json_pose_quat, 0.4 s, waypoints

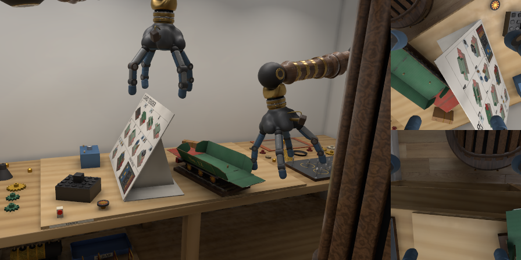R 363 -78 123, -19 -20 -96, 67 68 -28, 195, tips 0 -107 179, 107 0 179, 0 107 179, -107 0 179. L 492 305 349, 0 0 -100, -27 96 0, 174, tips 0 97 179, 97 0 179, 0 -97 179, -97 0 179. Base. Camera -449 611 479, 88 -39 -25, -40 -92 5
{"right": {"position": [0.363, -0.078, 0.123], "rotation": [0.053, -0.376, -0.916, 0.129], "gripper": 0.195, "thumb": [0.000, -0.107, 0.179], "index": [0.107, 0.000, 0.179], "middle": [0.000, 0.107, 0.179], "ring": [-0.107, 0.000, 0.179]}, "left": {"position": [0.492, 0.305, 0.349], "rotation": [0.001, -0.135, 0.991, -0.001], "gripper": 0.174, "thumb": [0.000, 0.097, 0.179], "index": [0.097, 0.000, 0.179], "middle": [0.000, -0.097, 0.179], "ring": [-0.097, 0.000, 0.179]}, "base": [0.000, 0.000, 0.000]}

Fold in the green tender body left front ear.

{"right": {"position": [0.364, -0.035, 0.130], "rotation": [0.052, -0.375, -0.916, 0.128], "thumb": [0.000, -0.108, 0.178]}, "left": {"position": [0.492, 0.305, 0.348], "gripper": 0.175, "ring": [-0.098, 0.000, 0.179]}}
